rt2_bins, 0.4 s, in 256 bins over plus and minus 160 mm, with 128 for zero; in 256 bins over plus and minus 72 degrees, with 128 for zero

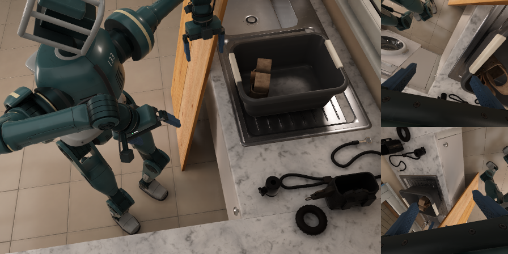R 427 -69 394, 15 49 -86, -61 -64 -47, 110. L 289 325 277, 15 -16 -98, 55 83 -5, 110. Camera 839 -393 1180, -37 41 -83, 79 61 -6

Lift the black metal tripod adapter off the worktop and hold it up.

0 149 133 97 148 140 104 93 126 113 52 108 109 103 0
